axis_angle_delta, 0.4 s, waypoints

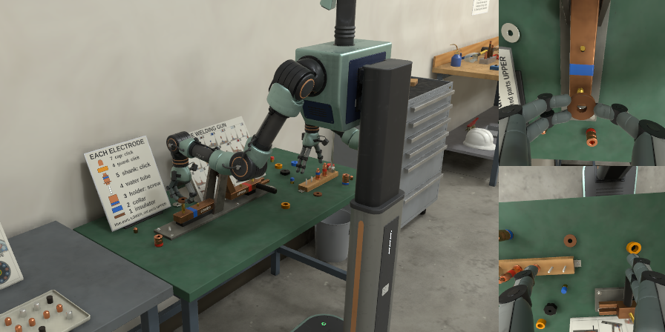R 324 -235 146, 0 0 -100, 0 100 0, 126, tips 0 -75 146, 12 74 147, -12 74 147. L 525 305 107, 0 0 -100, -100 -1 0, 29, tips 0 24 129, 12 -22 130, -12 -21 130. Base. Camera -848 1486 940, 62 -70 -36, -75 -66 -1

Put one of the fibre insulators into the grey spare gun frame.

right position: 0.0 0.0 0.0; index: 0.0 0.0 0.0; middle: 0.0 0.0 0.0
left position: 0.2 -0.3 -1.6; rotation: 0.25 0.79 -0.56 0.3; gripper: 1.4; thumb: 0.0 -0.8 -0.4; index: 0.0 0.5 -0.2; middle: 0.0 0.7 -0.3
base: 0.0 0.0 0.0
